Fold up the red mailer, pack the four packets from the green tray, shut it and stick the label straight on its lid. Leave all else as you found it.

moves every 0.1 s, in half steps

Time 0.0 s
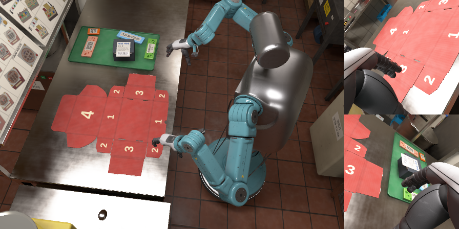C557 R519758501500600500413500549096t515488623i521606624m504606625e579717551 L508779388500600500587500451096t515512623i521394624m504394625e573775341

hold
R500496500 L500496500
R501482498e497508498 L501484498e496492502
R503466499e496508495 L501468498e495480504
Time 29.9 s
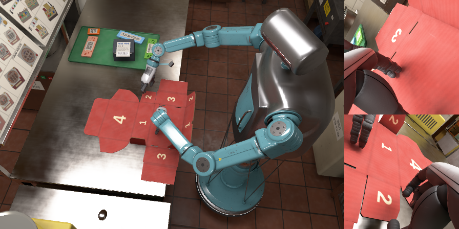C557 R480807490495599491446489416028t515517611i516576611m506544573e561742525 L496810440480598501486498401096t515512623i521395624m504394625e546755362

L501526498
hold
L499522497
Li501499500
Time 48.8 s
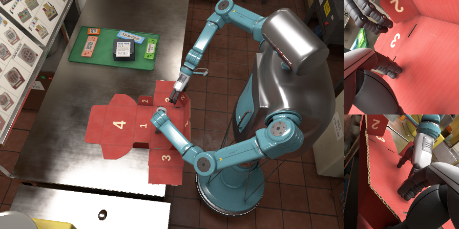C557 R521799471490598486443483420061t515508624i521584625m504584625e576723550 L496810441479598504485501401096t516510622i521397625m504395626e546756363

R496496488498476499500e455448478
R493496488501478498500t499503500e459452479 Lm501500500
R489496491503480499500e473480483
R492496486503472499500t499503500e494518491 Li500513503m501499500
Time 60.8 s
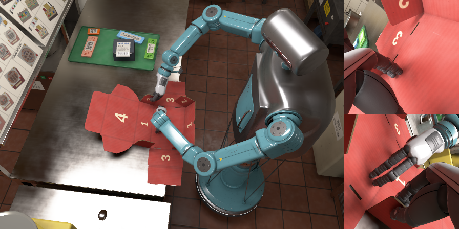C557 R491797469456590498493494400000t513540624i521553626m504554625e559722534 L496810441479598504486502401096t518509622i521399625m504394625e546756363

R557518501492502509500t504518493i499489495m501494497
R556530498488500511500t505517494m500493497
R553540498488500511500 Lt499498500
R546548498490502508500t507517494
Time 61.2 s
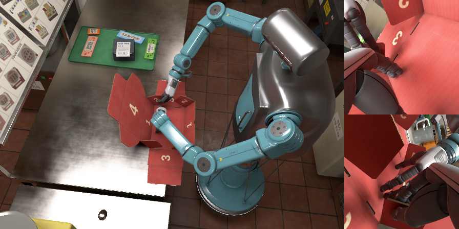C557 R501801468447585491493485401000t511541624i522552625m504554625e565722540 L496810441479598504486502401096t517509622i521399625m504394625e546756363

R533550497493502507500
R520548491e504530493 Lt499498501
R510544488499500502500e494522484
R503540488501500503500e485514479
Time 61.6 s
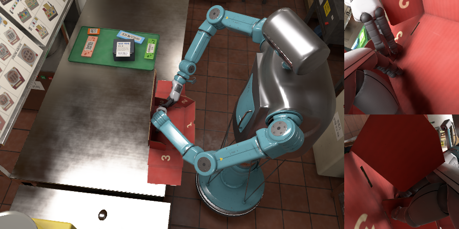C557 R505807466443581489493482402000t512541624i522553626m504554625e565726540 L496810441479598505487502401096t517509622i521400626m504394625e546756363

R502536489e486512481
Rt504516494e491516487
R504530498 Li504510502
hold
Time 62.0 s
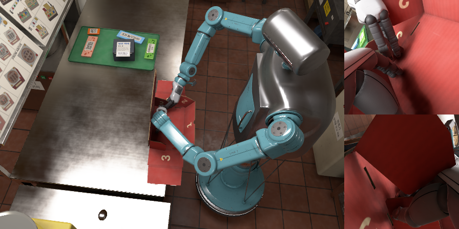C557 R505809465442581489493482402000t510542624i522554626m504554626e563726538 L496810441479598504487502401096t517509623i521400625m504394625e546756363

hold
Lt499498500
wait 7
L509504482493492500500
L516486475493484500500
L513482480494488498500t499501501i503510502
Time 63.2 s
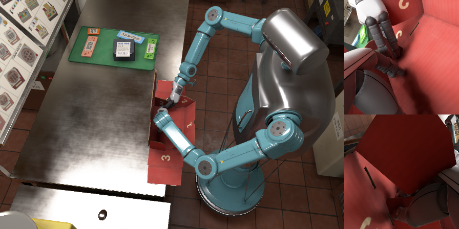C557 R505809465442581489493482402000t510542623i522554626m504554626e563726538 L498809439479598501493500400092t516507623i524407627m504394625e547757358

Lt499503501i500497500
Lt500503501i498488498
Lt500503500i497486497
hold
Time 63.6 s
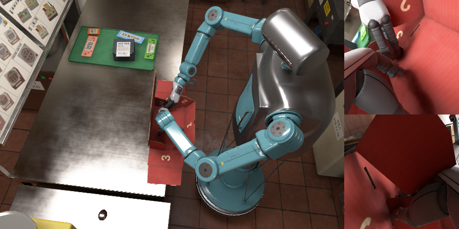C557 R505809465442581489493482402000t510542623i522554626m504554626e563726538 L499807438479598500495498400096t515511623i523399626m504394625e547757357

hold
Li499498499
L494502501
hold
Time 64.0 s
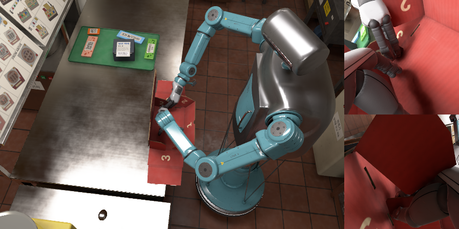C557 R505809465442581489493482402000t510542623i522554626m504554626e563726538 L499807438479598500495498400096t515512623i521397625m504394625e547756358

hold
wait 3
Rt507523490i498482492m501490495 L497456501t500490501i500504500m500507500
Rt508531485i497477489m501488494 L498408499t500485501i500509500m500512500
Rt508531484 L504392498t500485501i500509500m500513501
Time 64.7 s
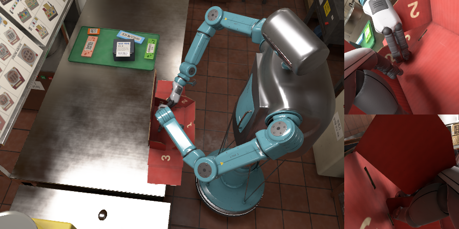C557 R505809465442581489493482402000t510543623i522554626m504554626e564726538 L499798438479598500495498400088t516504624i521403627m504400625e545754356

Ri497476488 L519408496t500488500m500513500
L552442488499498497500t499494500i500507499m500512500
L583476482500496496500t500495500i500508500m500505500
L602498477502496494500t500497500i500503500m500504500
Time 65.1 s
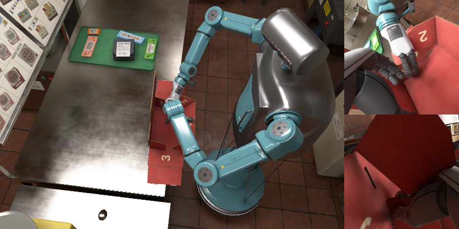C557 R505809465442581489493481402000t510543623i522554626m504554626e564726538 L510784435480598499496499400065t515493624i521413626m504414625e545752349

L609504477502496494500t500499500i500499500m499500500
L611506478502496494500t500494500i500501500m500503500
L611506478500496493500t500499500i500501500m500501500
L604512478500496493500t500497500m500501500
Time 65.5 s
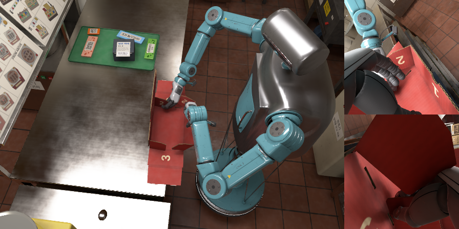C557 R505809465442581489493481402000t510543623i522554626m504554626e564726538 L534785431483599500499500400059t515489624i521414626m504415625e554757340

R502524497503498492500e505522496 L591522480500496496500t500502500i500502500
R501524491501496484500e529556502 L558542487
R499524497502496478500e542574505 L524560496
R501524503501496477500e534564498 L501568498499500497500
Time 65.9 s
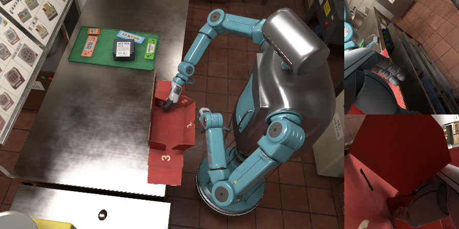C557 R505809465448585488493481402000t511543623i522555626m504554625e568733540 L547793428485599500501500400060t515490624i521416626m504416625e563762335

R502524504503496481500 L481548500
R503524499501496487500 L464522501
L452502505
L447490504
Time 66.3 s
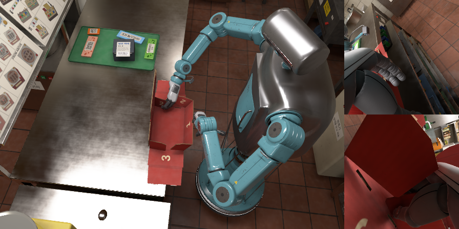C557 R505809465454588487492481402000t511543623i522555626m504554625e570736539 L542799428486599500501500400060t515491624i521416626m504416625e563762335

L446486503
L451488502
L468492501
hold
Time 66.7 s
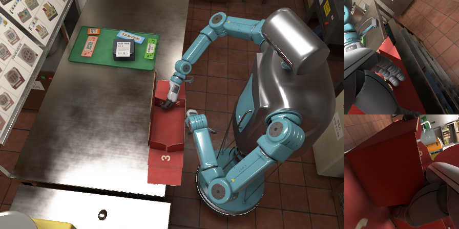C557 R505809465454588487492481402000t511543623i522555626m504554625e570736539 L533796428486599500501500400060t515491624i521416626m505416625e559759337

hold
hold
R506526499504500505500
R508526495503502514500e488488497 Lm498499500
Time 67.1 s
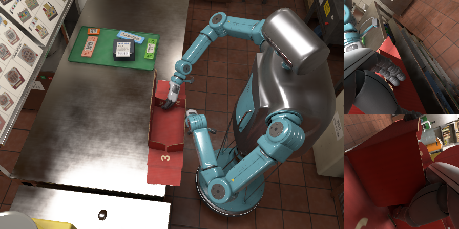C557 R505809465452587487492481402000t511543623i522555626m504554625e570735540 L533796428486599499501500400060t515491624i521416626m505416625e558759337

R510526495503500518500e469466490
R508526498505502518500e469468485
R507524500505502510500e483486489 L509500501
R507524500e494504491 L529500499
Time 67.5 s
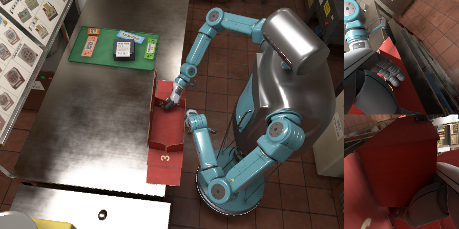C557 R505809465440579490492481402000t511543623i522555626m504555626e565728539 L534796428486599500501500400060t515491624i521416626m504416625e559759337

R506524499504498498500e499510494 L544502497
Re500512496 L547502497m501500500
L534502498
hold
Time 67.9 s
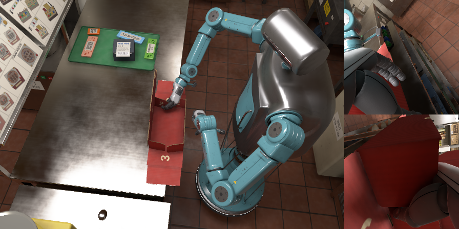C557 R505809465439579490492482402000t510543623i522555626m504554626e565728539 L543796428486599500501500400060t515491624i521416626m504415625e562761335

hold
hold
L492488450506494494500
R506524502 L487474397512490489500
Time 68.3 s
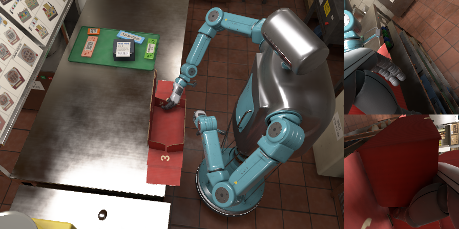C557 R505809465439579490492482402000t510543623i522555626m504555626e565728538 L543795425487599501503501400060t515491624i521416626m504415625e564760331

L485468372516488486500
L484468373516488486500
L480472378515488488500
L473480378517488492500
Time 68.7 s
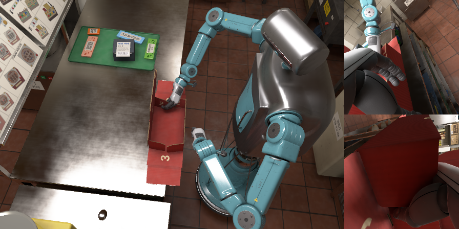C557 R505809465439579490492482402000t510543623i522555626m504555626e565728539 L540788398496599512512512401060t515491624i521416626m504415625e576740306

L462490381519488496500
L450500385521488501500
L443504388521488504500
L442506390523490505500
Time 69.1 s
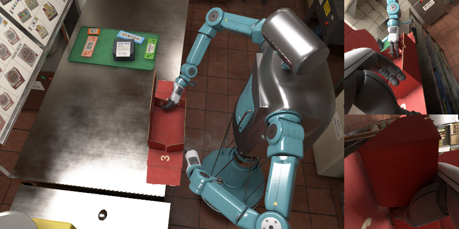C557 R505809465439579490492482402000t510543623i522555626m504555626e565728539 L531787374494596526521526406060t515491624i521416626m504415625e586721296

L441506389525490506500
L442506390525488506500
L460502425517492504500
L483502470
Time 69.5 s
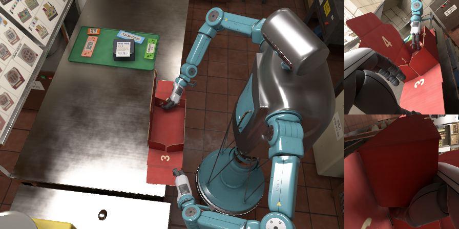C557 R505809465439579490492482402000t510543623i522555626m504555626e565728539 L520788353488591540526542413060t515491624i521416626m504415625e588721295

L497500498502500501500
hold
L499502502
L501520498502498501500
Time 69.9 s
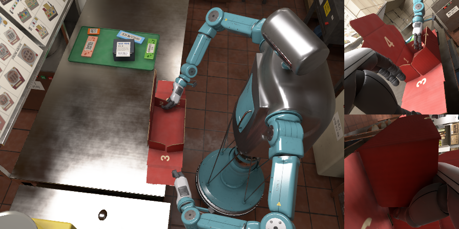C557 R505809465439579490492482402000t510543623i522555626m504555626e565728539 L520788352487590541526543413060t515491624i521416626m504415625e588721295

L514564490508490503500
L523604482514484504500e538586519
L528620475517482506500e557624537
L528620475516482508500e559636556
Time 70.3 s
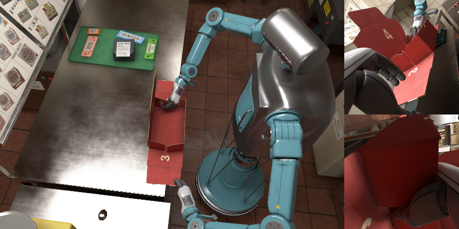C557 R505809465439579490492482402000t510543623i522555626m504555626e565728539 L524806349480586548532552421060t515491624i521416626m504415625e595737299

L520620484511486505500e539630577
L511618498508490503500e509614586
L499612516
L492586538
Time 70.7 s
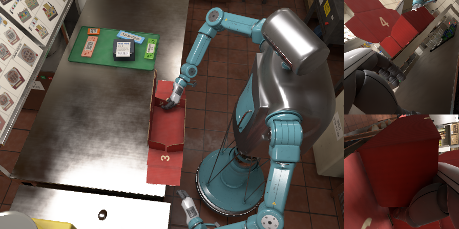C557 R505809465439579490492482402000t510543623i522555626m504555626e565728539 L527830348474581552536558427060t515491624i521416626m504415625e597761316

L488538556
L491490556
L494448532
L495420511498502499500
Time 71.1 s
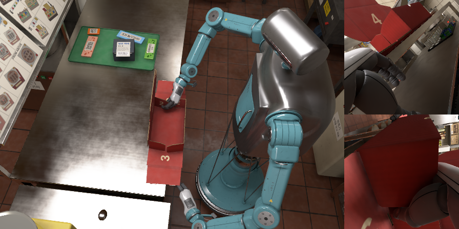C557 R505809465439579490492482402000t510543623i522555626m504555626e565728539 L525830358474582551536557427060t515491624i521416626m504416625e599763318

L490410508500508500500e511452450
L483412515502514501500e488454459
L472418522501520503500e471464472
R506524499 L459426526498522506500e458476485
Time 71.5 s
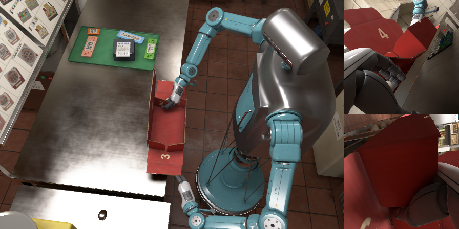C557 R505809465439579490492482402000t510543623i522555626m504555626e565728539 L522812361478582553529557423060t515491624i521416626m504416625e598754309

R506524499 L447438530499522509500e443490499
R506522499 L436450530499520509500
R504520500503498499500 L426462531498520511500
R503516499 L423468532498518511500m500498500
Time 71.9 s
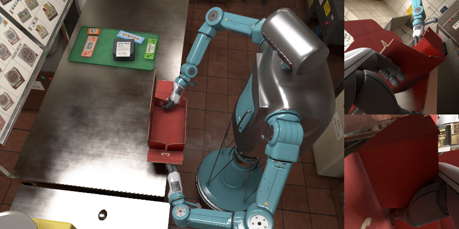C557 R505809465439579490492482402000t511543623i522555626m504555626e565727539 L510801367481581555513558419060t515491624i521416626m504416625e584753312

R501512498502500501500 L427468536500518512500
R501510498 L440464545501516510500
R498506499501500503500 L461458558501512506500
R498504499502500504500 L480458568505510503500
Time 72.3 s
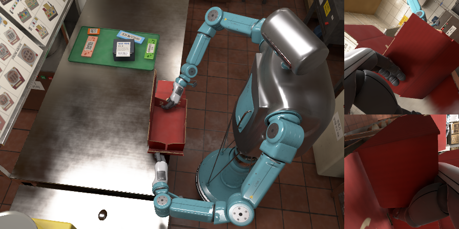C557 R505809465439579491491482402000t511543623i522555626m504555626e564727538 L497793377482580558499559419060t515491624i521416626m504415625e570755320

R498502499 L489464573508506503500m499499500e476504523
L491476577511504502500e481510526
L494490579512502500500e484518533
R499508497 L498504577509502501500
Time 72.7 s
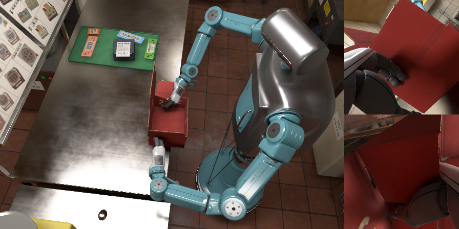C557 R505808465438578492491482402000t514542624i522554626m504553625e564726538 L495787393483575564496564423060t515491624i521417626m503416625e566757326

R501514498501498498500 L501514569500500500500
R504520500500496496500t504532484i497477489 L504522564487498501500i501497500m501501500
R506524502 L506528561470498507500
R506522502499498497500 L507528549454496509500i501497500
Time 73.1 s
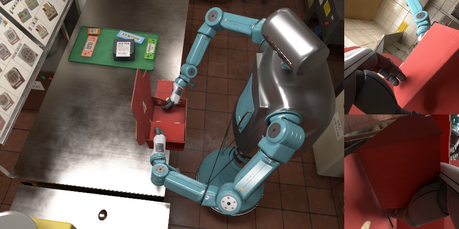C557 R505809465440579491492483402000t513542624i521553626m504554626e564727538 L496790406482580557495557418060t515491624i521417626m504415625e564759330

L505524534445498508500i501497500
L504526524442500506500
L500528519440500505500
L497526512448498503500i501501500
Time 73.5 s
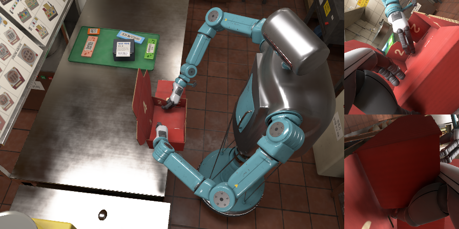C557 R505809465440580491492482402000t513542624i521553626m504554626e564727538 L497796411477595521493520402061t515491624i521413625m504416625e556752330

L495516504471498501500i500502500
hold
Li500502500
Li500503500
Lt500498500i500501500
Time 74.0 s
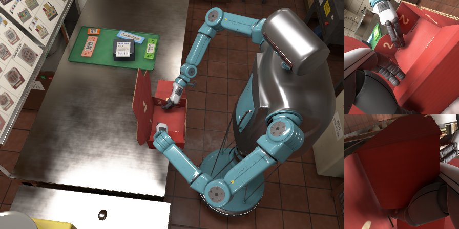C557 R505809465440580491492482402000t513542624i521553626m504554626e564727538 L497797411476597509494508400061t515491624i522414625m504416625e553750332

L498510499497500501500t500495500
L498516499494500501500
L498522499493500500500t500496500
L498524499491500499500t500499500i500502500
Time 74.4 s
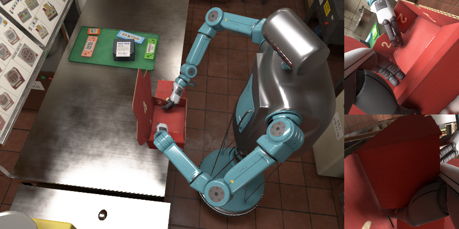C557 R505809465440580491492482402000t513542624i521553626m504554626e564727538 L497798411475597507494506400058t515487624i521413625m504415625e553750333

L497526498491500499500t500495500i500506501m500503500
L498530496491500499500i500506500
L499528494
L499528494492498497500
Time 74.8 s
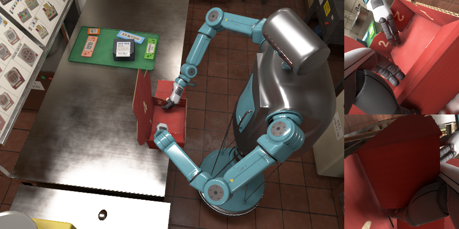C557 R505809465440580491492482402000t513542624i521553626m504554626e564728538 L497799412474597505493503400057t515487625i521414625m504416625e552750334

hold
hold
L498514496499500497500
L498502496505500496500t501496500i500504501m500501501
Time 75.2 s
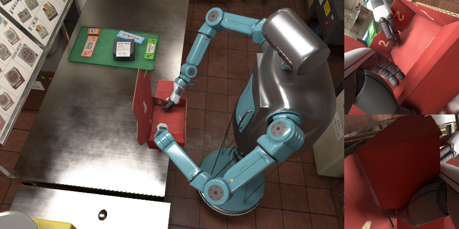C557 R505809465440580491492482402000t513542624i521553626m504554626e564728538 L497799412475597505494504400057t515487625i521414625m504416625e552750334

L498490496517500496500t501500500i501503501
L499482494530500498500t500503500i501501500m501500500e519502477
L496476491545500496500t500503500m500499500e532512473
L497476486555500495500i500501500e542528482
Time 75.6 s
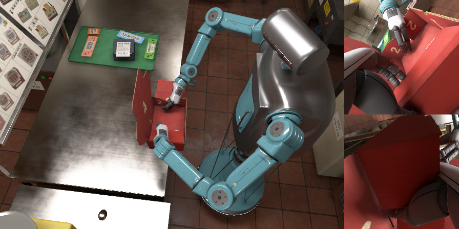C557 R505809465440580491492482402000t513542624i521553626m504554626e564727538 L497796411478594525494525403061t515491625i521415625m504416625e556752329

L495480482560500495500
L495484482556500498500
L495490490536498499500t500497500i500503500m500501500
L497498498514498500500t501493500i500505500m500503500
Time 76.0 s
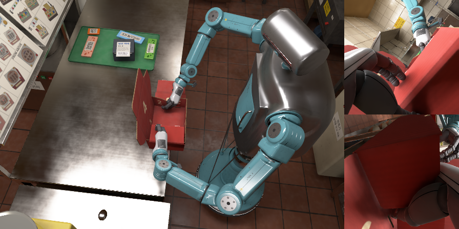C557 R505809465440580491492482402000t513542624i521553626m504554626e564727538 L497791409479579558495558419062t515493625i521416625m504416625e565759330

hold
Li500504500
Lt500493500i500504500m500503500
hold
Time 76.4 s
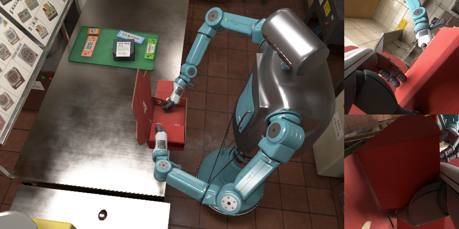C557 R505809465440580491492482402000t513542624i521553626m504554626e564727538 L497791409479578559496559419055t515489625i521420625m504419625e565760330

Lt500495500
Lm500502500
hold
Rt504520491i499486494m501492496 L498502503497500501500t500498500
Rt501503499i500497499m500499499 L498504506488500500500
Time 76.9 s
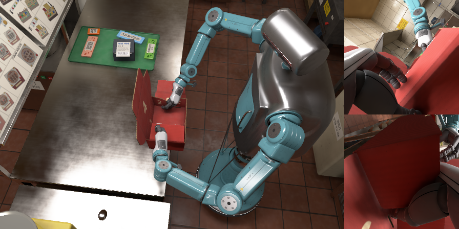C557 R505809465440580491492482402000t513542624i521553626m504554626e564727538 L497792409479579558495558419051t515488625i521422626m504422625e565760330

Rt500499500i500501500m500501500 L497504508481500500500i500500499
Rt500499500i500502500m500502500 L497506508478500500500t500499500
R504518500502498501500t500499500i500503500m500502500 L498506506482500503500i500499500
R503508502502500508500t500499499i500504500m500503500
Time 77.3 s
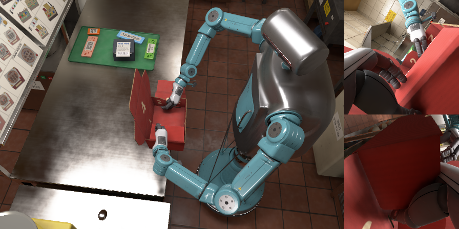C557 R505810465440580490492482402001t513539624i521554625m504556626e564728538 L497792410478586547495547412051t515488625i521422625m504422625e562756329

R501498503501502513500t501494500i500508501m500506500
R499490502502502515500t502493500i500508500m500504500
R497484501501502517500t502493500i500504500
R496482502501502517500t501498500
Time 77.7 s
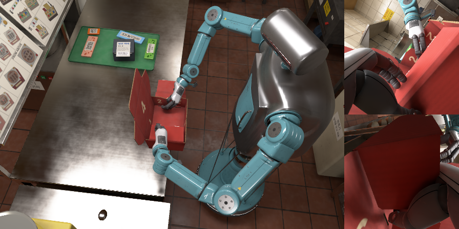C557 R505807465434574492492483402013t514533624i521561625m504560626e564725539 L496793410478586546495546411052t515488625i521421625m504422625e562756328

R496482502502502515500i500499500 L502502501498500499500
R497490501501502510500
hold
hold
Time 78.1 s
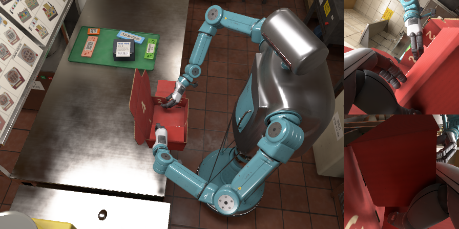C557 R504805466428570493492483402013t515532624i521561625m504560626e564725539 L497793410478586545495545411052t515488625i521421625m504422625e562756328

Rt500501500
hold
Rt501501500
hold
R502500501t501501500
hold
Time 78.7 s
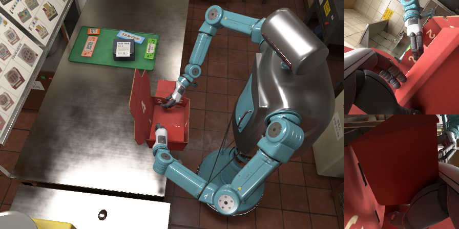C557 R504805466428569493492483402012t515533624i521560625m504560626e564725539 L497793410478586545495545411052t515488625i521421625m504422625e562756328

Rt500501500
hold
Rt499500500
Rt500501500i500498500m500497499
Rt500505500i500495500m500494499
Ri500495500 L499500502503502499500
Rt500499500i500494500m500495500
